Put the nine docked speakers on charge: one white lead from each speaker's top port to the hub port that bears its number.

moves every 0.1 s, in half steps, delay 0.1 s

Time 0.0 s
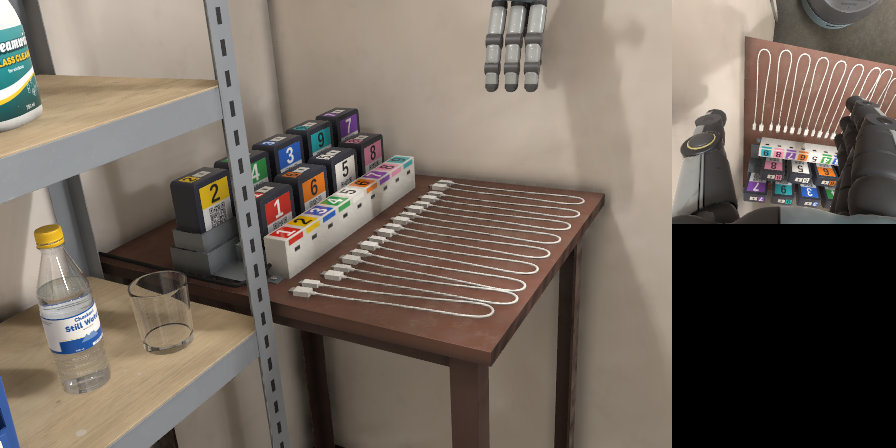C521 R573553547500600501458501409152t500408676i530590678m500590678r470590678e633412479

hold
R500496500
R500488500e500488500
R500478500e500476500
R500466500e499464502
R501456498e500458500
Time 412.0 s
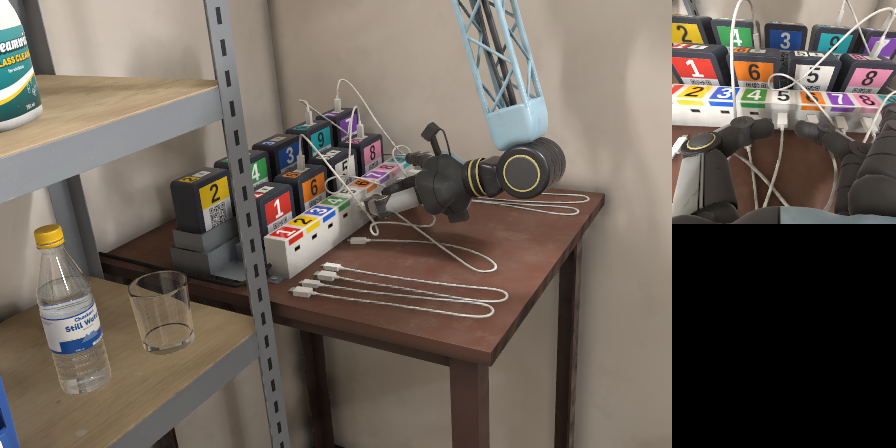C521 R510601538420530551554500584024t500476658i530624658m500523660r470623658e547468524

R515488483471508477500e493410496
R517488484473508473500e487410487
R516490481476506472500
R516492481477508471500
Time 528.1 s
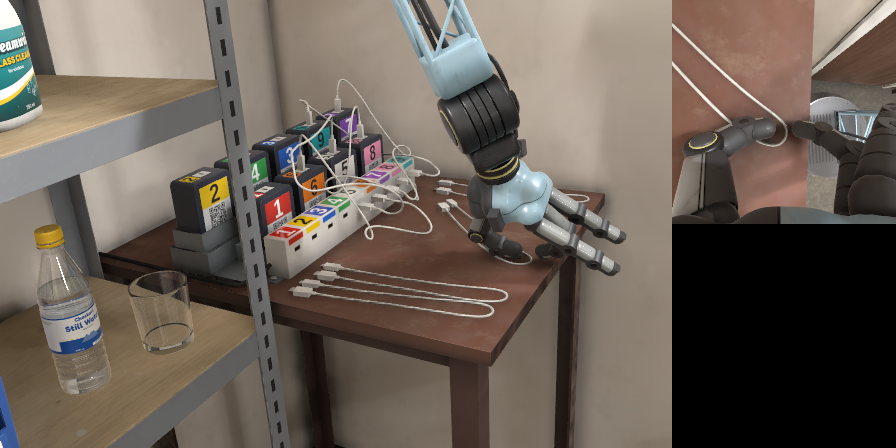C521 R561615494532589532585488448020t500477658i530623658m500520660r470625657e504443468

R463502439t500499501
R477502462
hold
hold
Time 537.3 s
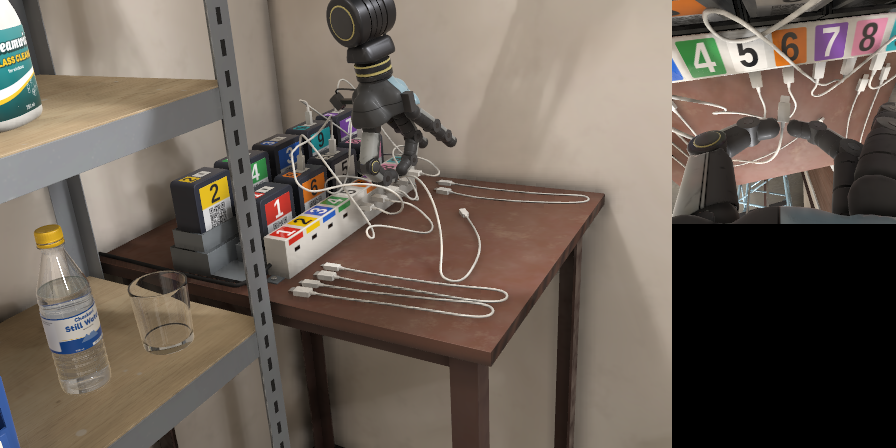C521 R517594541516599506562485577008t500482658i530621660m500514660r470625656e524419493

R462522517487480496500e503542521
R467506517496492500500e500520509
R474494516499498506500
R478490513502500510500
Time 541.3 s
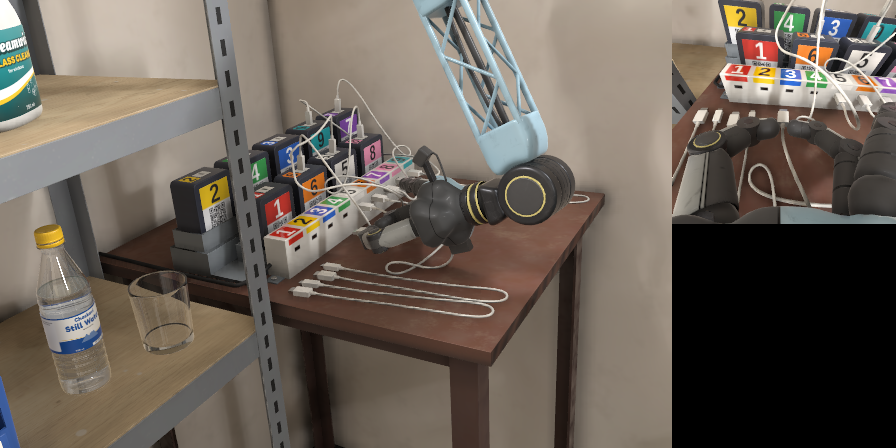C521 R504605510421535551553496585008t500482658i530621660m500514660r470625656e529474507

hold
hold
R500500500
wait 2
R489498508503500504500
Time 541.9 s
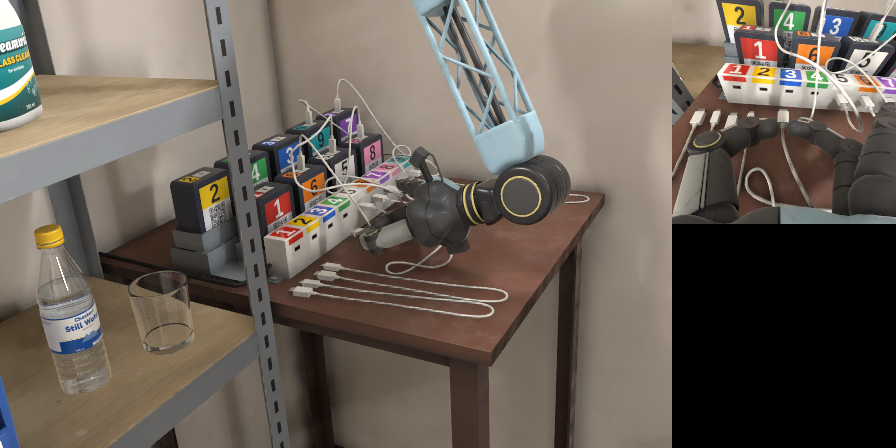C521 R504605510421535551553496585008t500482658i530621660m500514660r470625656e529474507

R478496518504500509500
R471494526506500510500e499508497
R475496528506500510500e499510497
R488498532506500510500
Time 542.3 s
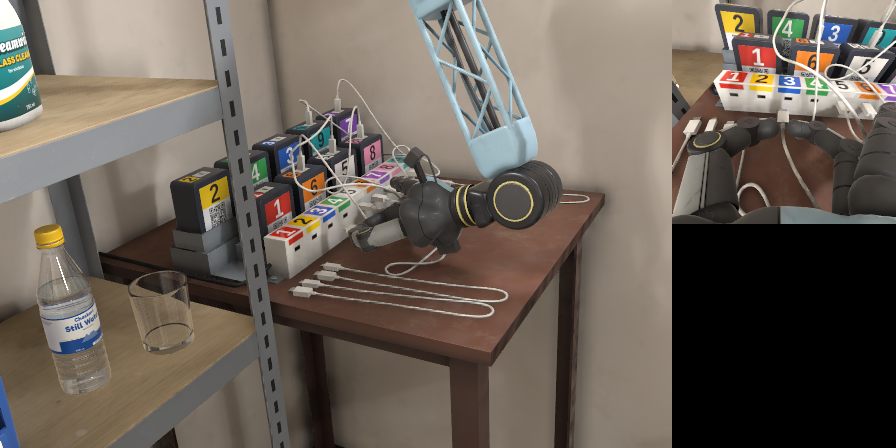C521 R501604513420530551553496585008t500482658i530621660m500514660r470625656e529475507

R503502535505500512500
R513502538
R516504535503500504500
R516506535
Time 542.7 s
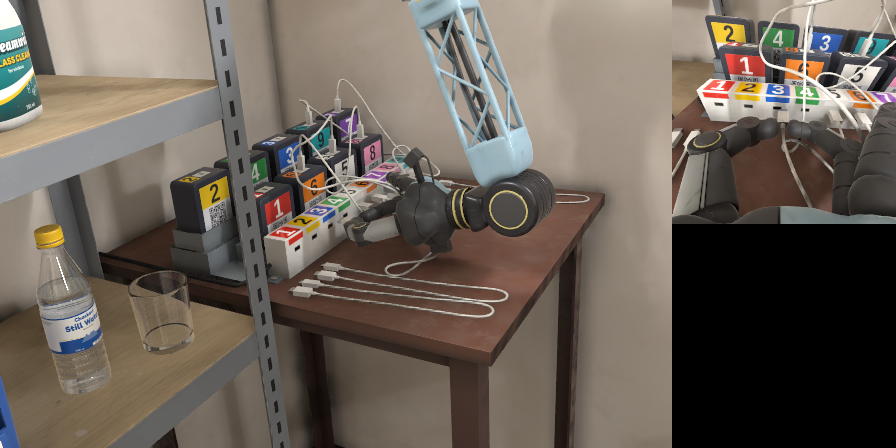C521 R500604521418523552553497585008t500482658i530621660m500514660r470625656e532479509

R515508532
R513508527
R509506518
R504502509
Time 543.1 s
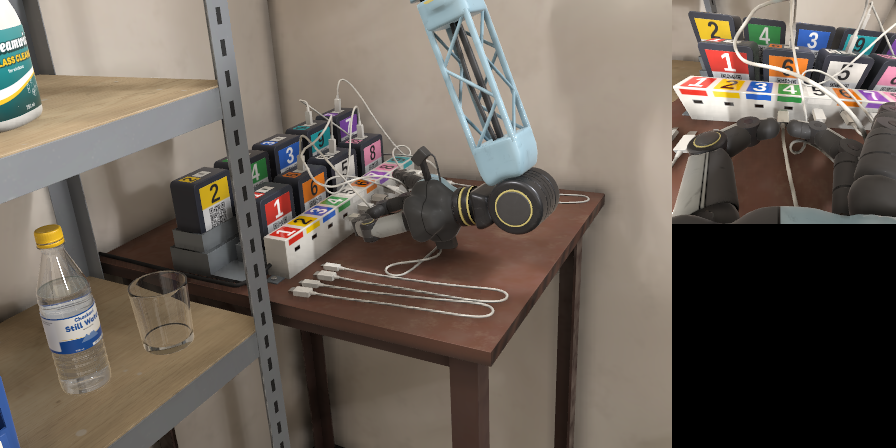C521 R503605526418522552553496585008t500482658i530621660m500514660r470625657e534480511

hold
hold
R500500500
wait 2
R501500503501496503500
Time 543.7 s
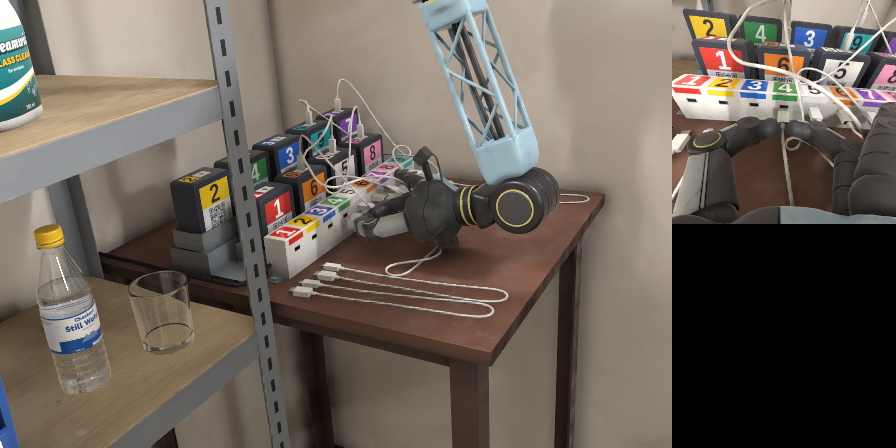C521 R504606527418523552553496585008t500482658i530621660m500514660r470625657e534480512

R500500504502492505500
R497500505
hold
R495498502
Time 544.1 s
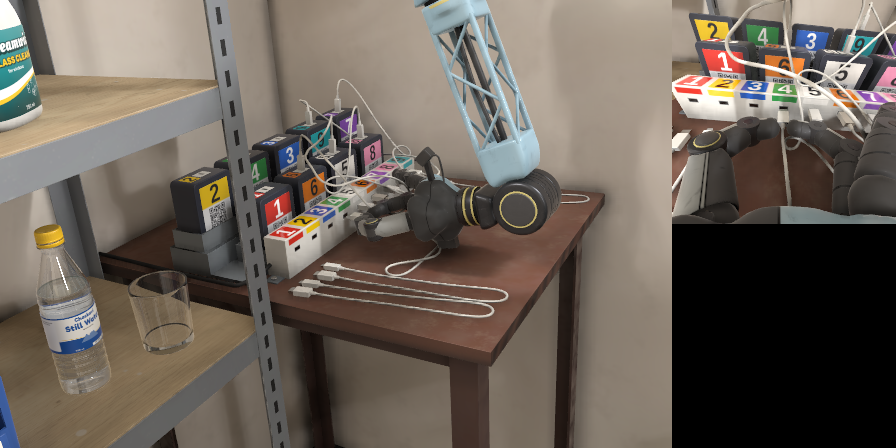C521 R503606528416520550550497586008t500482658i530621660m500514660r470625657e535481512

R496500503
R494500504
R494500504
R494500504
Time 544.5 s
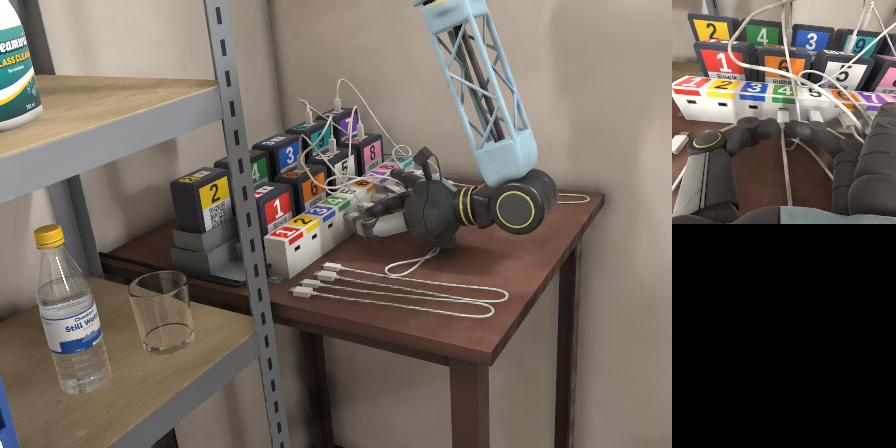C521 R502606528416520550550497586008t500482658i530621660m500514660r470625657e535481512

R493500505e496500496
R490500506e496498496
R490500506502502501500e496500496
hold
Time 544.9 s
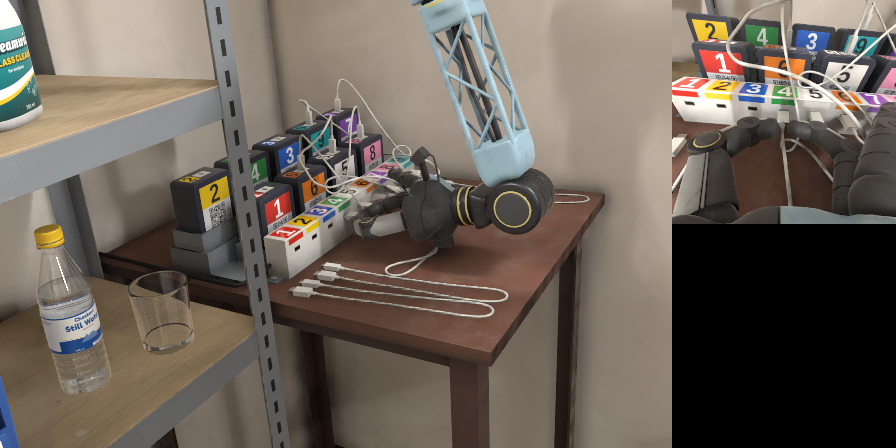C521 R501606529416520550551497586008t500482658i530621660m500514660r470625656e534481511

hold
R494500504500500500500
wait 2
R490500506
R489500508
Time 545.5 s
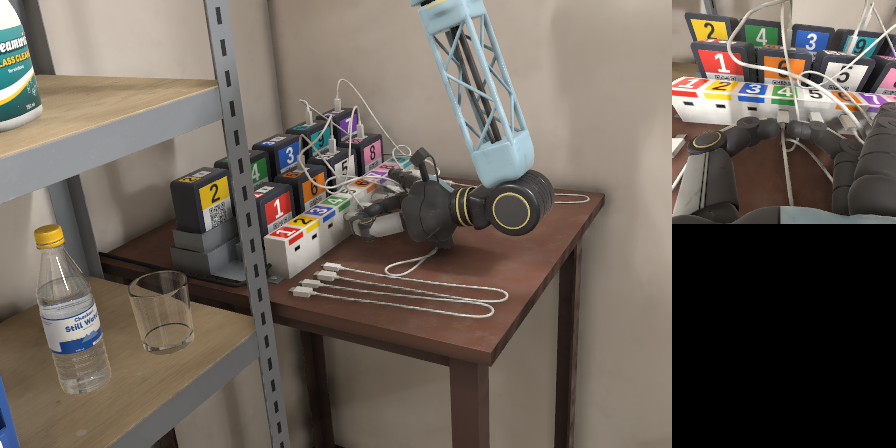C521 R501606529416520550551496586008t500482658i530621660m500514660r470625656e534481511

R487500509
R487500509500502500500
R485500508
R485500508
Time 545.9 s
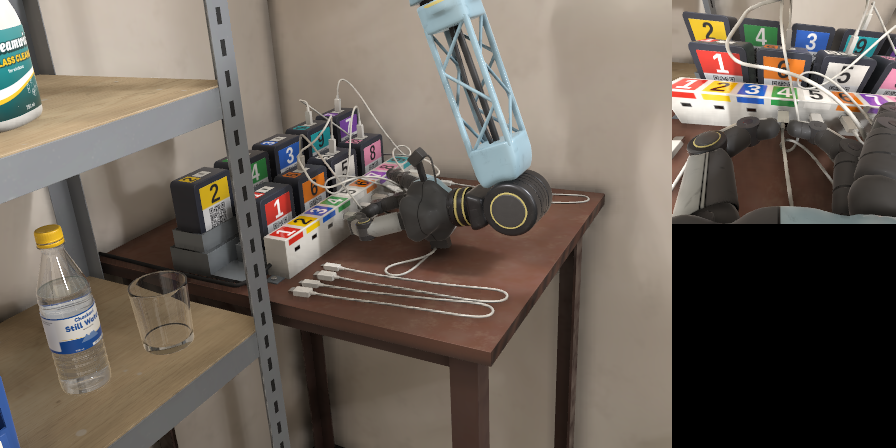C521 R500606530417520551552497586008t500482658i530621660m500514660r470625656e534481511

hold
Ri500504496m500483490
hold
Ri500505496
hold
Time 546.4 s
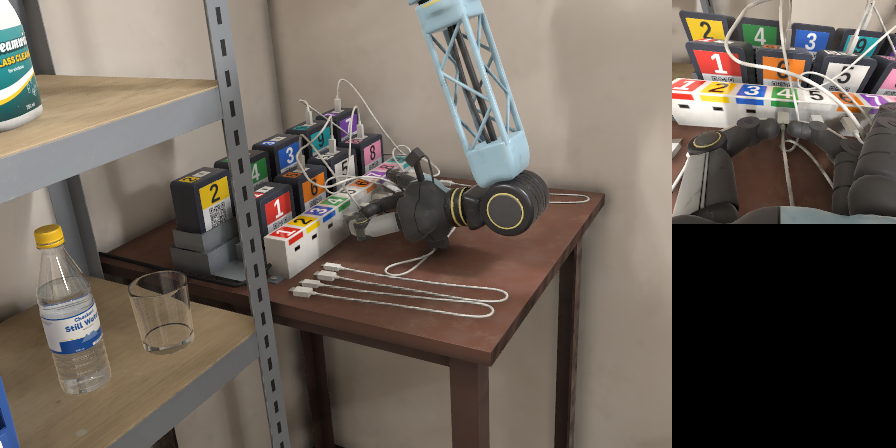C521 R500606530417520552552496585008t500482658i530622659m500514660r470625656e534481511

Ri500504496
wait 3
R493500505
R496502503
R499502502
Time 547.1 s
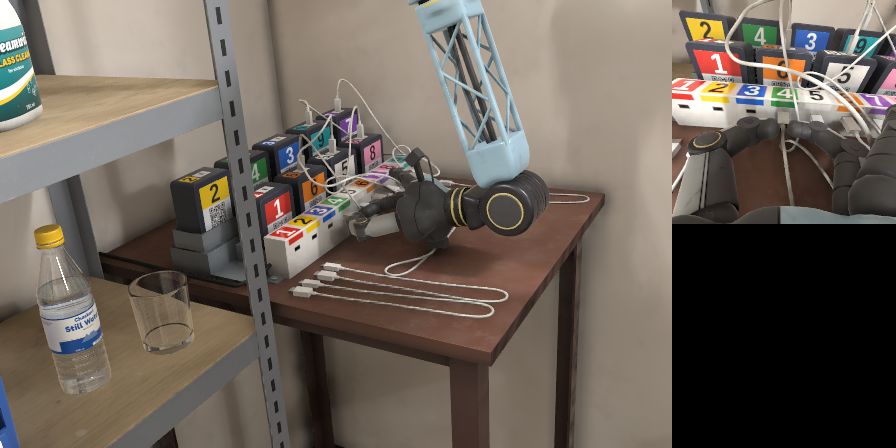C521 R500606530417520552552496585008t500482658i530626655m500514660r470625656e534481511

R501504498
hold
hold
hold
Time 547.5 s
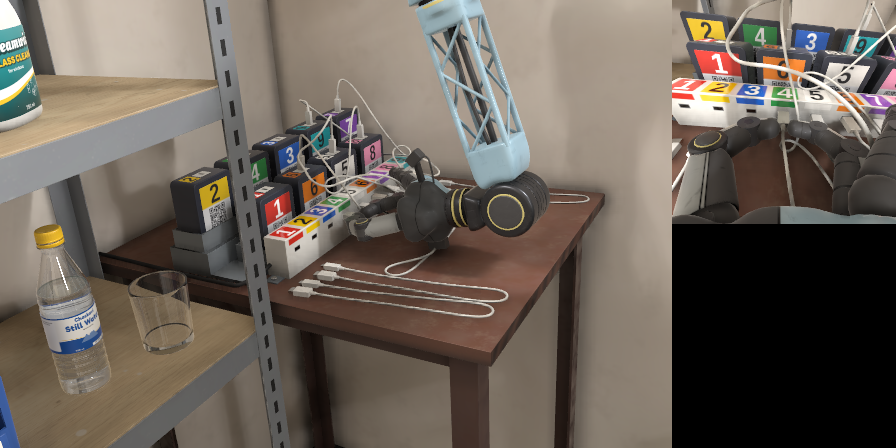C521 R500606530417520552552496585008t500483658i530626655m500514660r470625656e534481511

R503504499t500498500i500498502m500503500
R504502497t500493501m500508500
R506500496t500490501m500511500
R506494496t500492500m500512500
R511486496t500497499m500510500
R514478494t500500499
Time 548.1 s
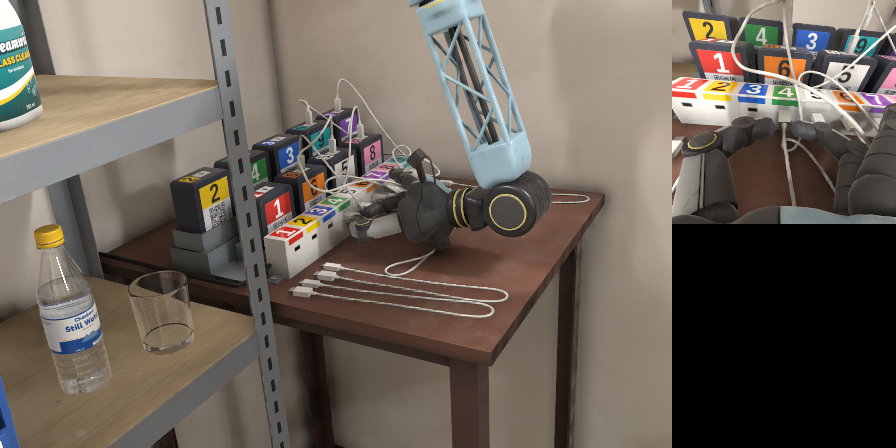C521 R500606529416520551552496586022t500476659i530625657m500521659r470625656e534481511

R529472486m500505501
R546468474r500499500
R560470465494504499500m500503501e508484511
R561474463487510500500e511482514
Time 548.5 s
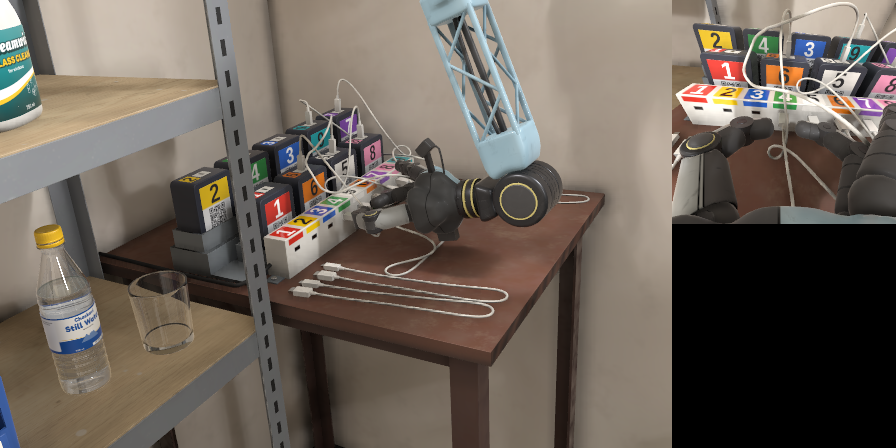C521 R506600525416520550551497586026t500475657i530625657m500524660r470624658e535477513

R547482472478516500500m500502501r500502499
R531488482472520502500m500500501r500502499
R521490488469522500500m500499501r500504497
R524492487467522499500m500496500r500506495
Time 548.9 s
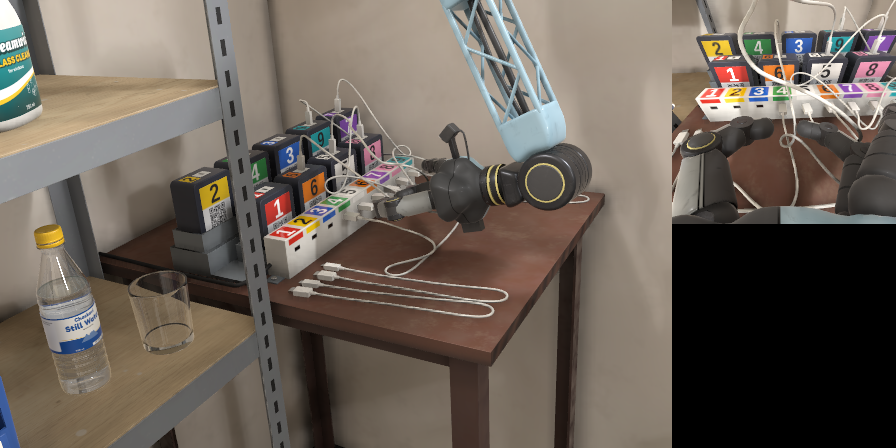C521 R514597521421528554559512580028t500475658i530624657m500526661r470620661e540471518

R524492487465522498500r500507493
R526492488464524500500r500509492
R529492492465524498500r500510491e539454530
R529492492463526497500r500510491e535446529
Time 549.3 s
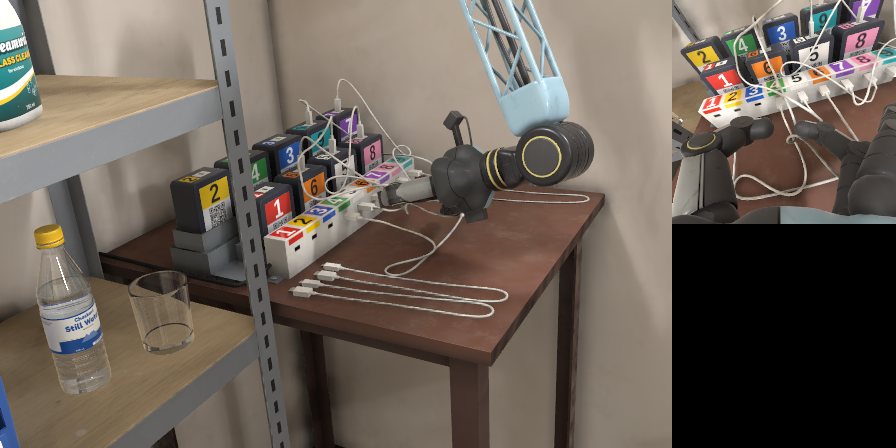C521 R517596520426538555566527570024t500475658i530624657m500523661r470618663e545464523

R524488496465524494500
R521490502467522490500r500500499
R523488503468520488500r500499501
R525490504466520488500
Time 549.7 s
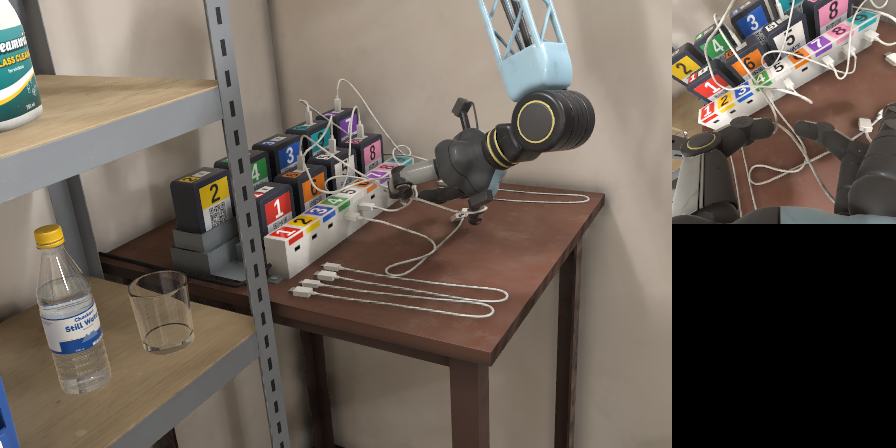C521 R523595519438556555579540547024t500475658i530624657m500523660r470624657e554450529

R524490505466518488500r500502498
R522490509467518486500r500501498
R524490510470520485500
R525492512474520480500r500503497
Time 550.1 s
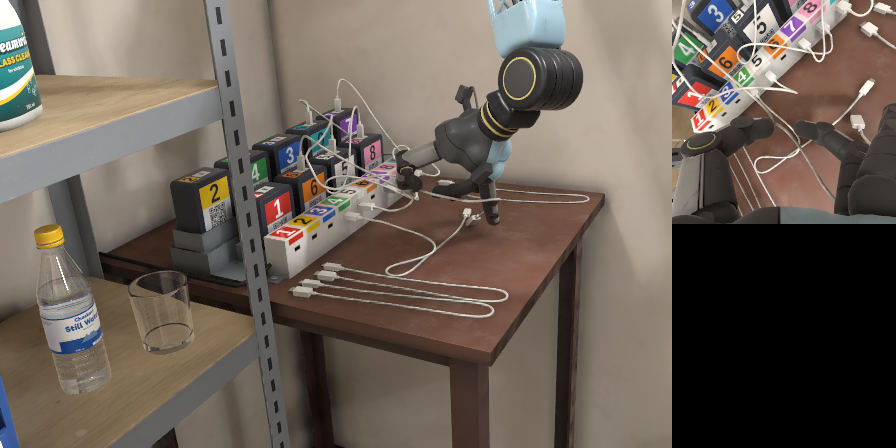C521 R528593520451573548587541527024t500475658i530624657m500523660r470622659e561434531

R525494512478520478500r500503497
R522494518479522474500r500503497
R521496520480524472500r500504496
R520498523483522471500
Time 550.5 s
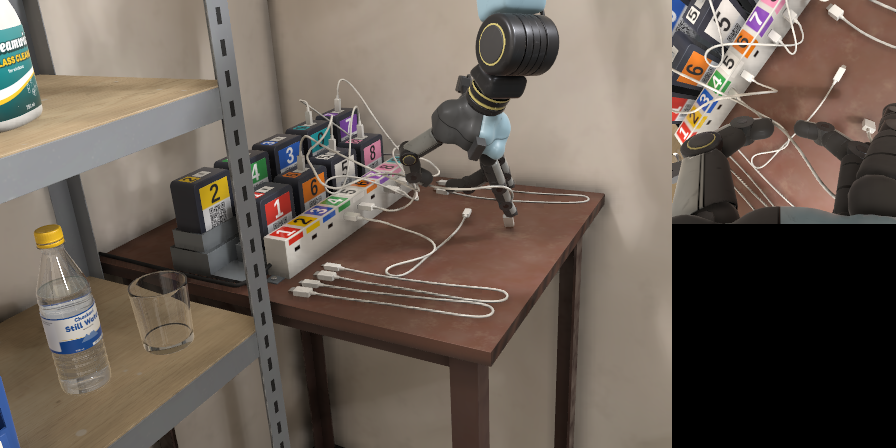C521 R534592523470586542595530507024t500475658i530624657m500523660r470620661e560421526

R517502524487524471500r500505495
R517504524493524470500r500506494
R513504524497524470500r500506493
R509506522501524471500r500507493e407494422
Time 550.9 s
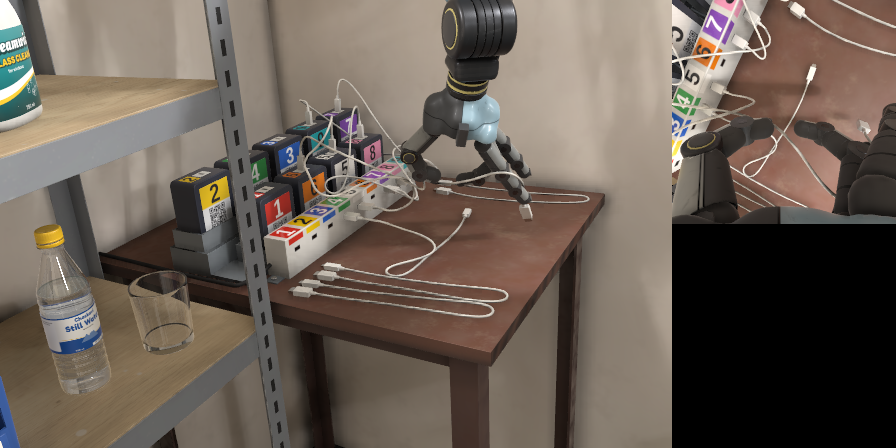C521 R538593527490592538599514491024t500475658i530624657m500523660r470620661e551415518

R510506521502522474500r500507492e410506421
R511508519501520476500r500508491e408514416
R506508519503518477500r500508490e400520401
R505514521504516479500r500509489e405536404
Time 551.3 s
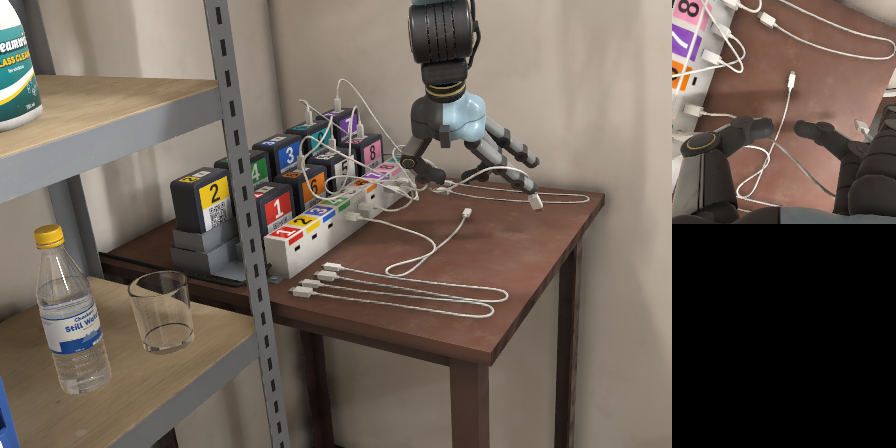C521 R541594531514592537596496474024t500476658i530624657m500523660r470622659e530416499

R510524529504514484500r500509489e427548430
R513534533502510487500r500506493e467552481
R511544528502506492500r500501499e496552518
R507540517r500499501
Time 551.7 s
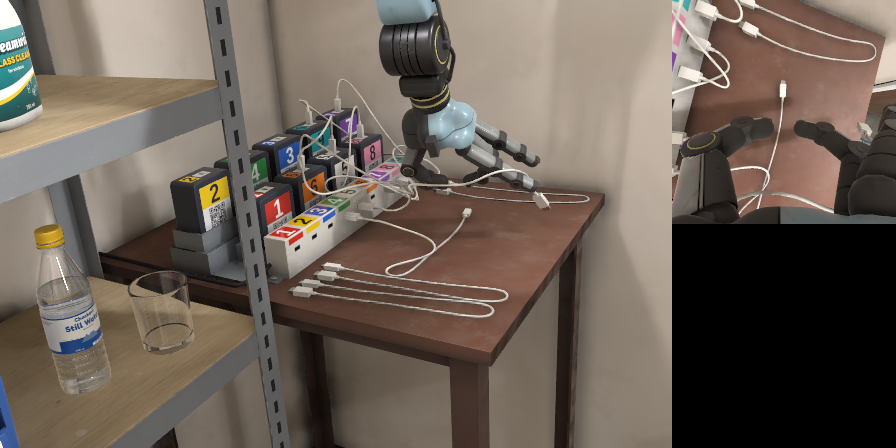C521 R543600537526590536593487465024t500476658i530624657m500523660r470626655e521425493

R504522506r500499501
Rr500502498
Rr500502498
R502500501
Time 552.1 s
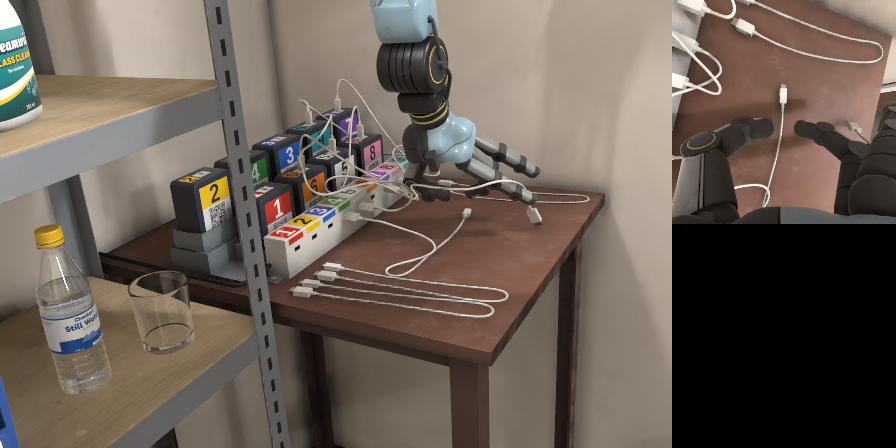C521 R543604538527589537593486465024t500476658i530624657m500523660r470623658e521428494

hold
hold
hold
R500500500501506503500
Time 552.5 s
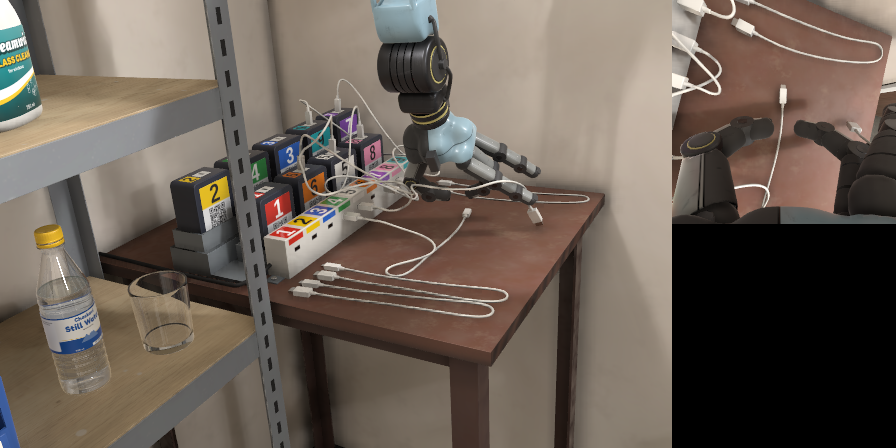C521 R543604538527589537593486465024t500476658i530624657m500523660r470623659e521429494

R500500500504512506500
R500500500506514510500
R501500498506514510500
R501500498506514510500
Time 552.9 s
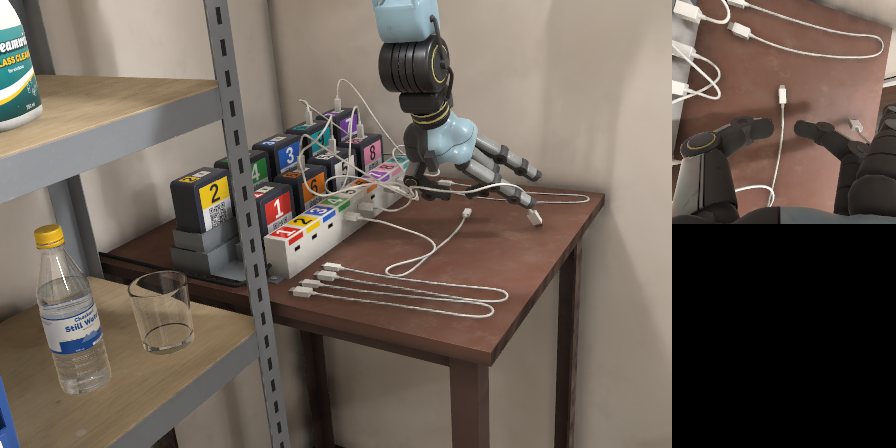C521 R543604538526589537591491459024t500476658i530624657m500523660r470623659e522428495

R500500500506514510500
R500502500506514510500
R500502500504516509500
R500500500504516509500
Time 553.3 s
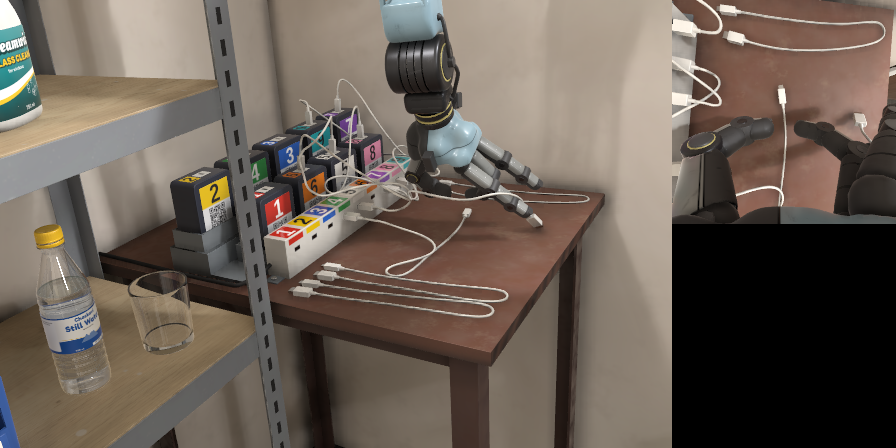C521 R543604538523589539586500448024t500476658i530624657m500523660r470623659e526428500

R500500500506514510500
R501500498506514510500
R501500498504514509500
R500500500
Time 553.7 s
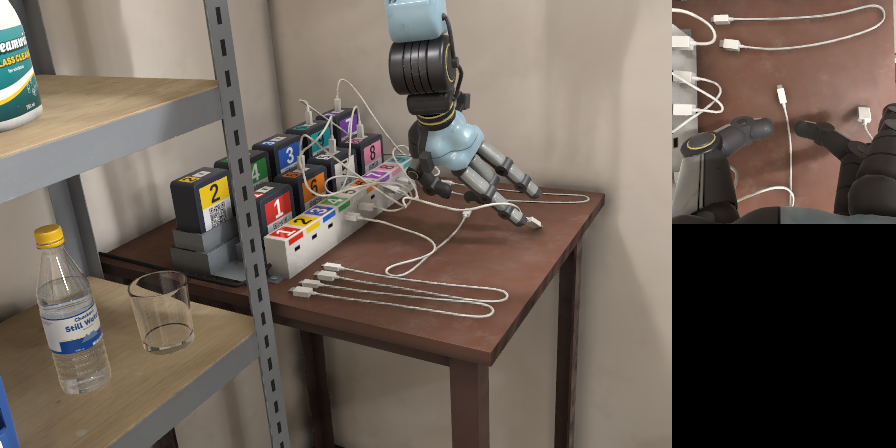C521 R543604538522589540579508440024t500476658i530624657m500523660r470623659e529427504

R500500500501502503500
hold
hold
hold
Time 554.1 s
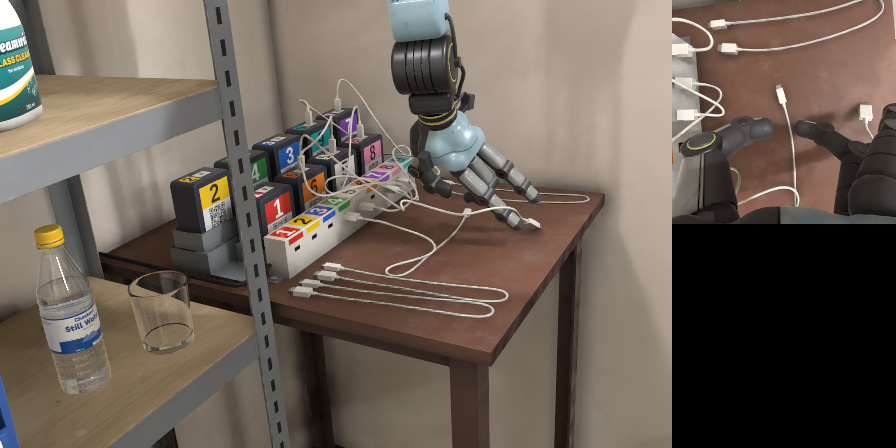C521 R543604538521589540578510438024t500476658i530624657m500523660r470623659e530427504

Rr500496503
Rr500488510
Rr500492507
Rr500489508
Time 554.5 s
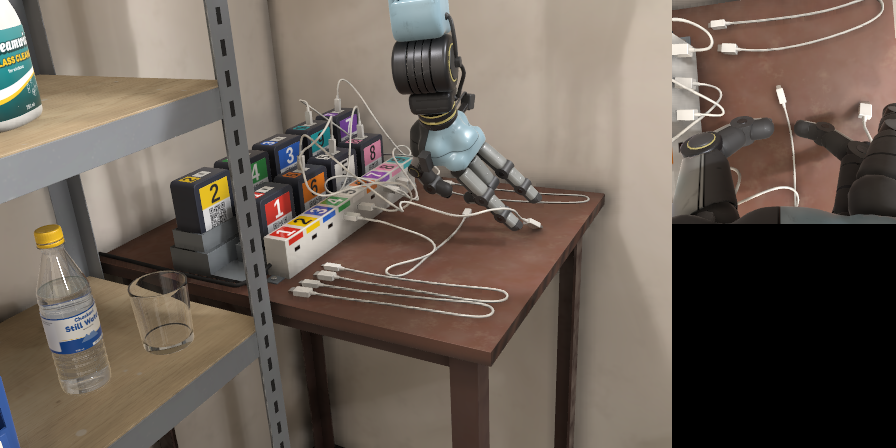C521 R543604538521589540578510438024t500476658i530624657m500523660r470614666e530427504

Rr500490506
Rr500493505
Rr500495503
Rr500493504
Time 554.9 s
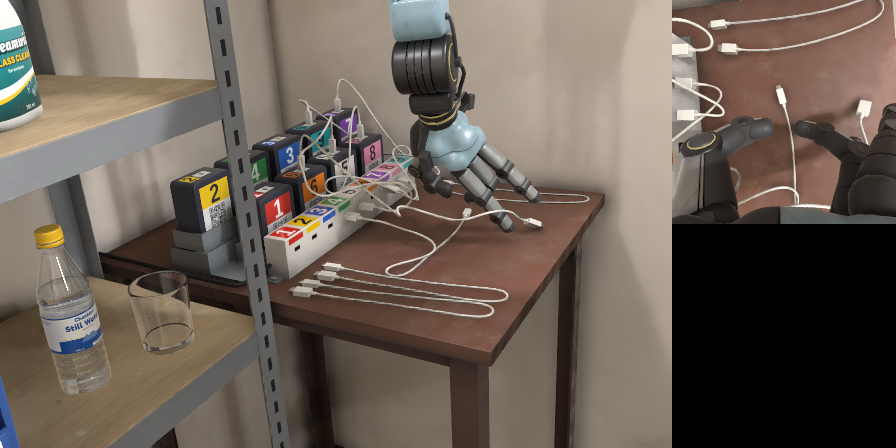C521 R543604538521589540578510438024t500476658i530624657m500523660r470604672e530427504

Rr500495503
Rr500496502
hold
hold
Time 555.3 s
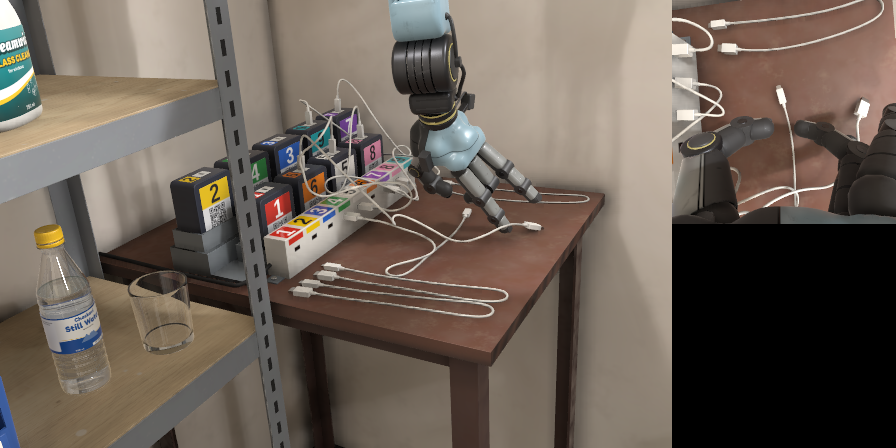C521 R543604538521589540578510438024t500476658i530624657m500523660r470599676e530427504

Rr500498501
Rr500497501
hold
Rr500498501
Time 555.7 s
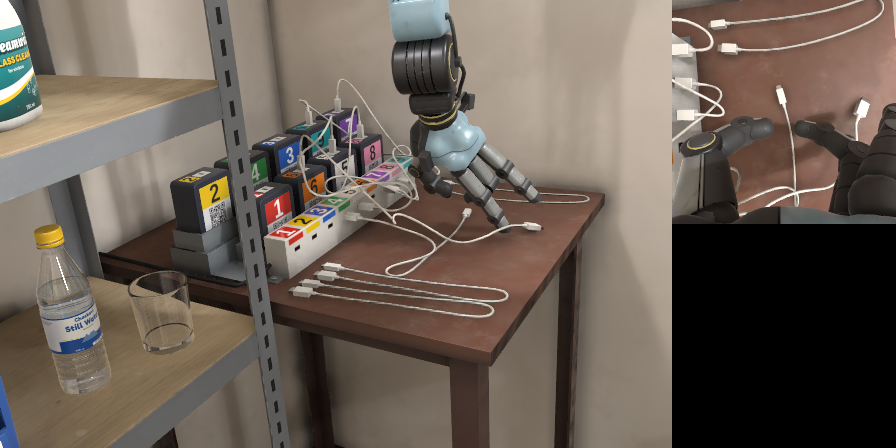C521 R543604538521589540578510438024t500476658i530624657m500523660r470596677e530427504

Rr500497501
Rr500496501
Rt500501500m500498499r500517490
R502492496r500532479
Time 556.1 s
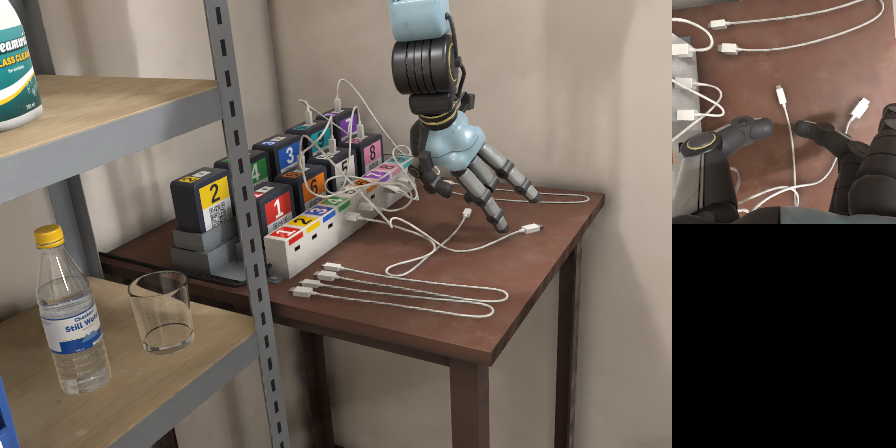C521 R543604538521589540578509438024t500476658i530624657m500523660r470592678e530427504

R505480494t500504498i500496503m500492496r500526483
R515470483497506496500t500502500i500500499m500499500r500517487
R528468471491514491500t500503499i500499501m500495499r500505496
R538480454487522487500t500500501i500503498m500503502r500504496e500478491
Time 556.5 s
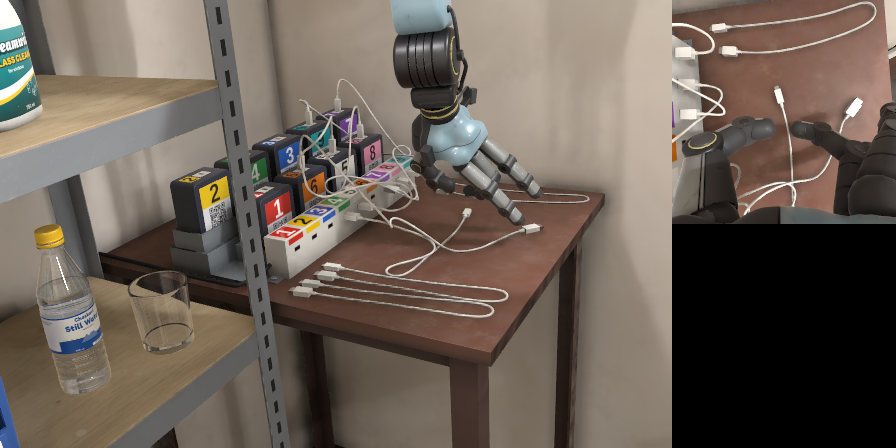C521 R546600536523590538576508436017t500478657i530622659m500518658r470622659e529422502

R545496442485524486500m500502501e525492526
R552514441484526483500e539514548
R551526443481526484500e538528550
R540528451486520488500r500501500e526534538
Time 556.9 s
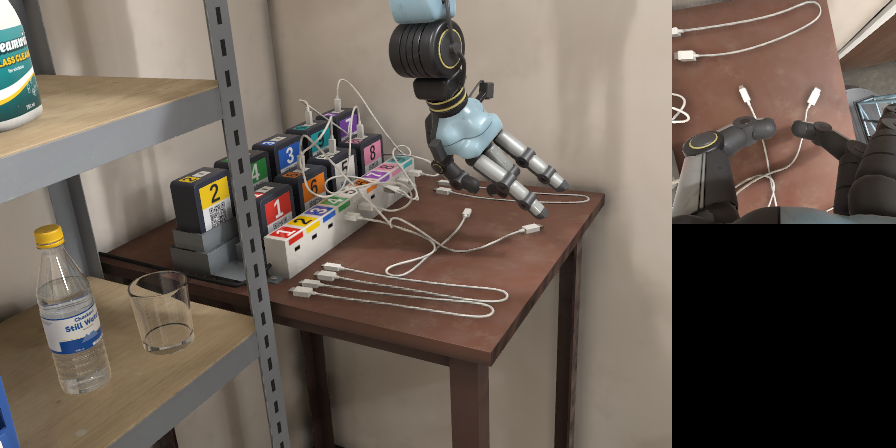C521 R555600525537590524565493424019t500478658i530625657m500520660r470624657e535424508

R530524461493512492500
R519514476497504496500
R507506490
hold
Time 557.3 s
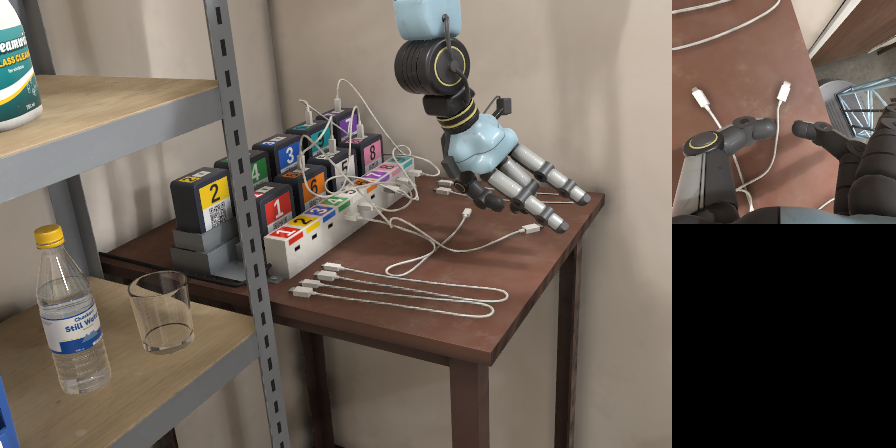C521 R561604518543589517559487420019t500478658i530625657m500520660r470625656e535427510

R502500501
hold
hold
hold
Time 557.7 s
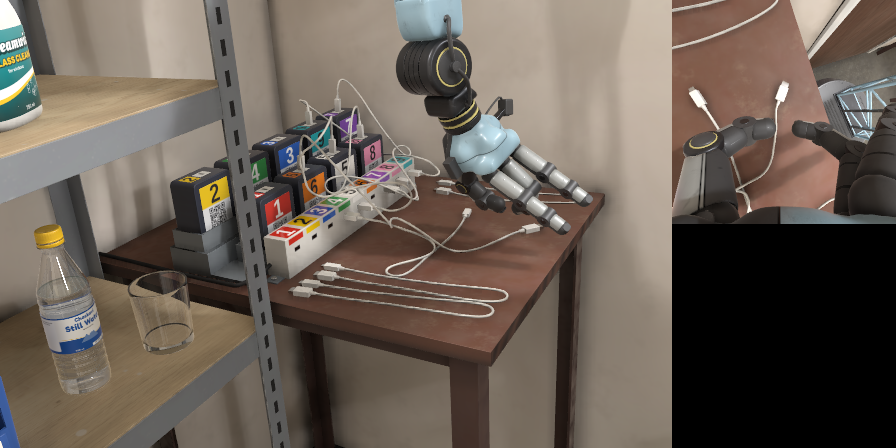C521 R561604518543589516559487420019t500478658i530625657m500520660r470625657e535427510

R507512508500514500500
R516522517500530500500
R525530526498538499500
R523530525500538500500
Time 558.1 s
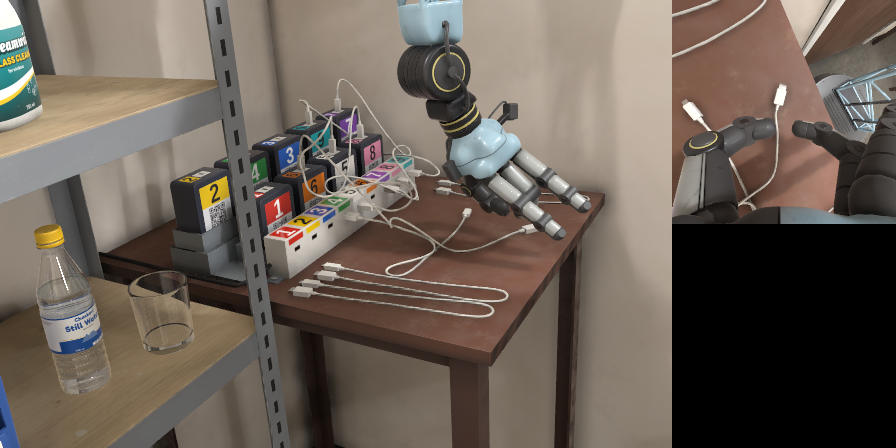C521 R564608521545589509545486412019t500478658i530625657m500520660r470625657e542431517

R520532519500528500500
R513532513500518500500
R510526507
R507520504
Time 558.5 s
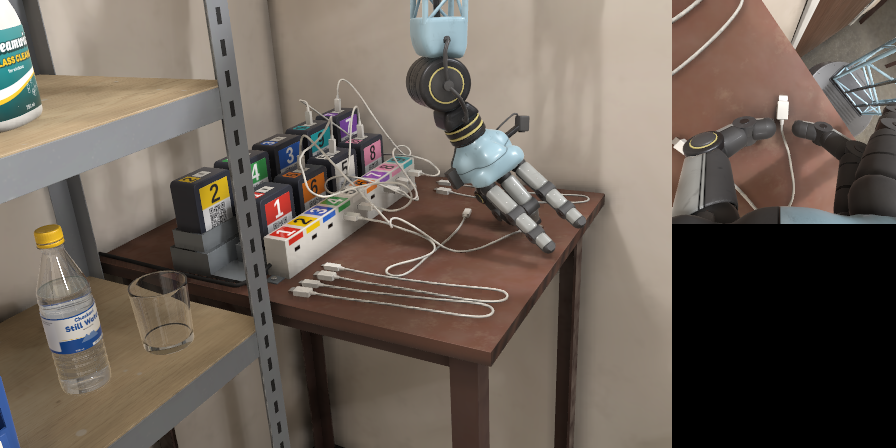C521 R567614524546589502531486406019t500478658i530625657m500520660r470625657e549438524

R503510499
hold
hold
hold
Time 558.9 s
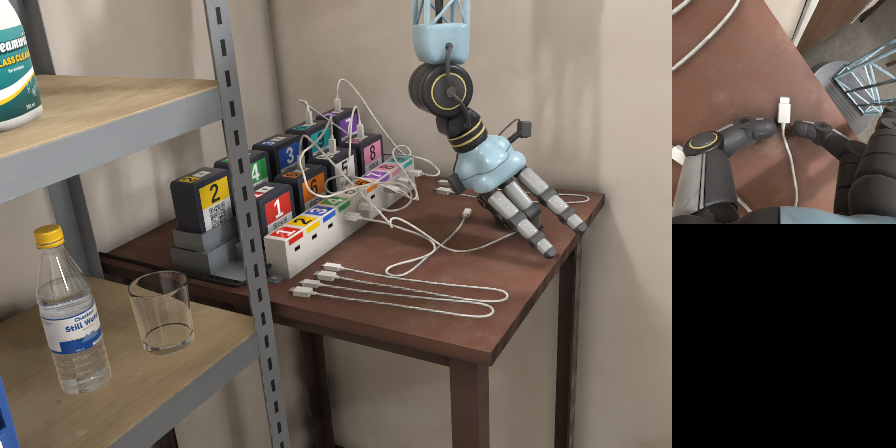C521 R567615524546589502532486406019t500478657i530625657m500520660r470625657e549439524

hold
Rt500503500m500497500
Rt500505500m500496500
Rm500495500
Rm500495500
Rt500503500m500495500
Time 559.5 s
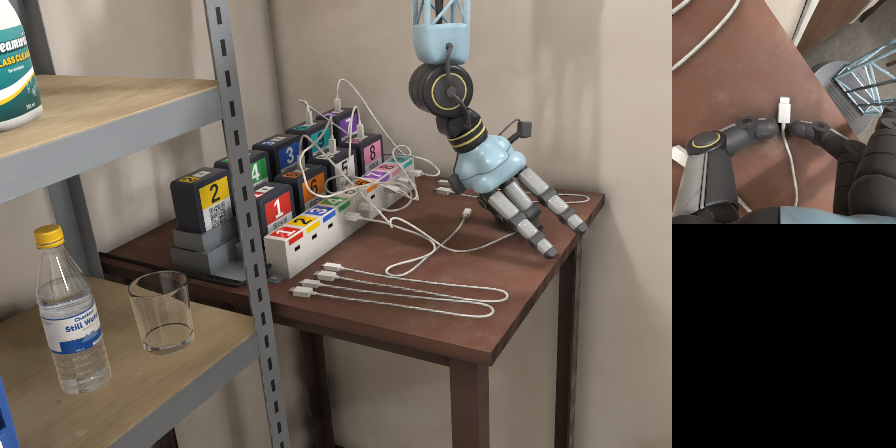C521 R567615523546589502532486406012t500482657i530625657m500517660r470625657e548439524

Rt500503500m500495500
Rt500503498i500498501m500493496r500498501
Rt500508495i500495504m500485490r500495504
Rt500512492i500492506m500478485r500492506
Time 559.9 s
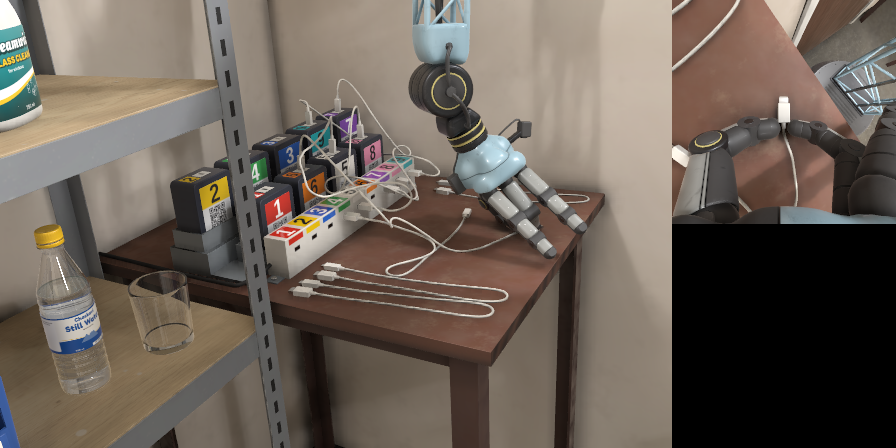C521 R567615523546589502532486406009t500483658i530623658m500514661r470623658e548439524

Ri500492506m500479486r500492506
Rt500514492i500492506m500477486r500492506
Rt500514491i500492506r500492506
Ri500492505r500492505
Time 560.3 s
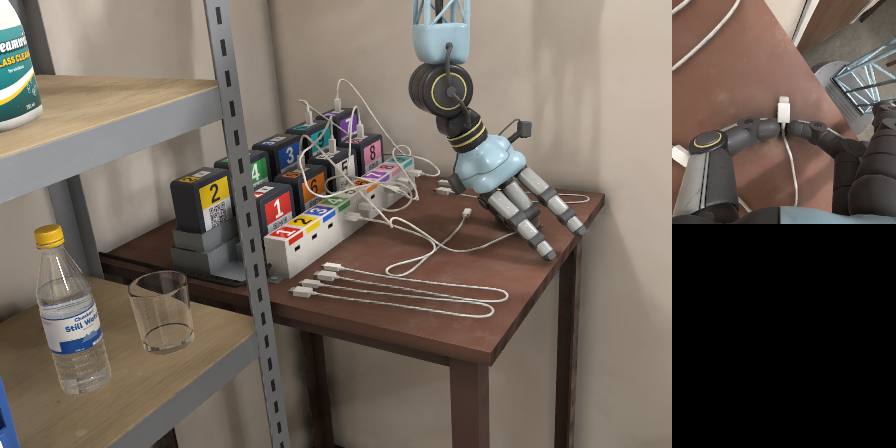C521 R567615523546589502532486406008t500483658i530614665m500514660r470614665e548439524

Ri500492505r500492505
Ri500492505r500492505
Ri500492505r500492505
Ri500492505m500477485r500492505
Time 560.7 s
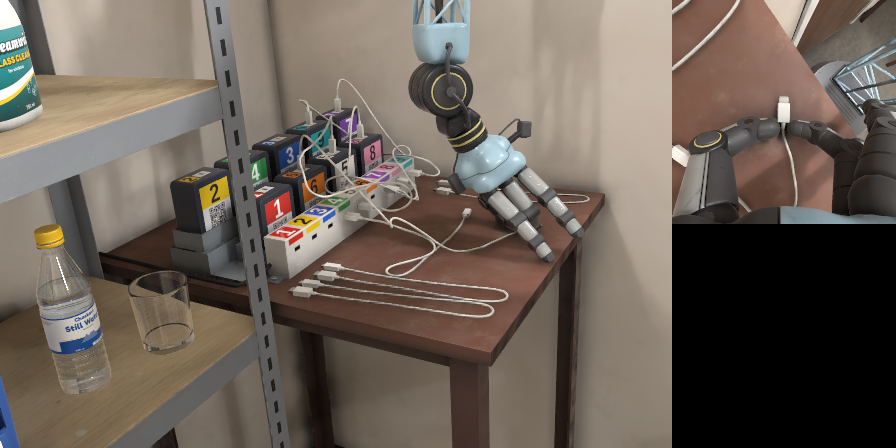C521 R567615523546589502532486406008t500483658i530605671m500514661r470607670e549439524

Ri500492504r500492505
hold
Ri500509495r500507495
Ri500513492r500513491
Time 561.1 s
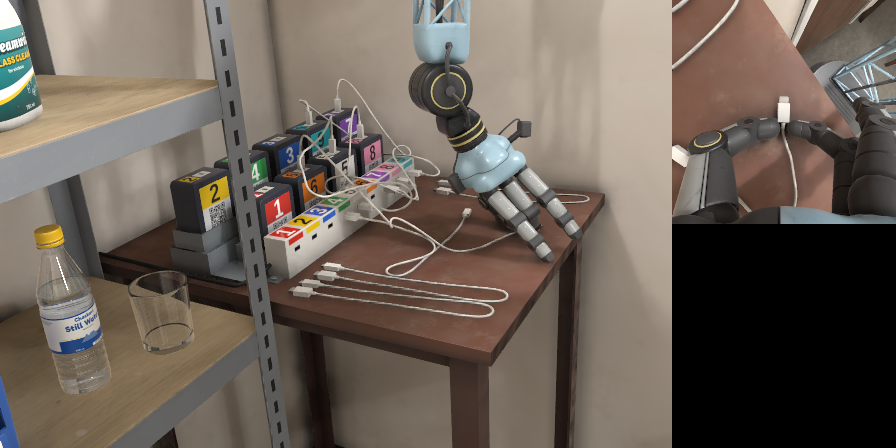C521 R567615523546589502532485406008t500483658i530597676m500514660r470606671e549439524

Ri500513492
R500502500502500501500i500513492r500512491
Ri500512491r500511490
Ri500512491r500508493
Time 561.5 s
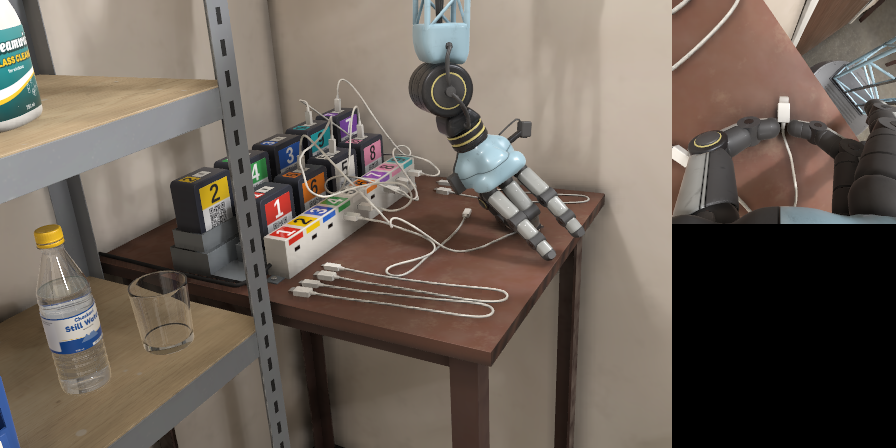C521 R567615523546589502532486406008t500483658i530611667m500514661r470619662e549439524

Ri500505495r500504496
hold
hold
hold
R499492502
